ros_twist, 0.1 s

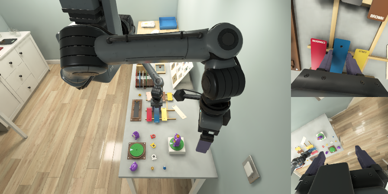R 541 -374 659, 0 0 -100, 0 -100 0, 94. L 261 187 26, 0 0 -100, 97 26 0, 41. Base. Camera 468 -675 1109, -23 66 -72, 96 28 -5

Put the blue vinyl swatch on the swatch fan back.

right_twist: {linear: {x: 0.000, y: 0.000, z: 0.000}, angular: {x: 0.00, y: 0.00, z: 0.00}}
right_gripper: {position: 0.094}
left_twist: {linear: {x: 0.002, y: 0.000, z: 0.010}, angular: {x: 0.00, y: 0.00, z: 0.00}}
left_gripper: {position: 0.038}
cmd_vel: {linear: {x: 0.000, y: 0.000}, angular: {z: 0.00}}
